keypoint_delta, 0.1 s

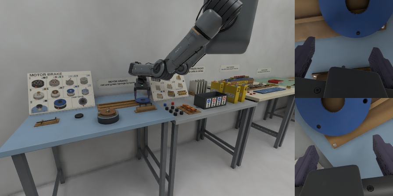R -50 326 1197, 2 99 -11, -100 1 -6, 94. L -42 329 1044, -1 99 12, 100 0 9, 94. Base. Camera 1238, 0 31 95, 100 0 0

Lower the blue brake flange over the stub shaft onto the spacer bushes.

R501506501499502508501499488 L514503505503500507496502494 B500500500
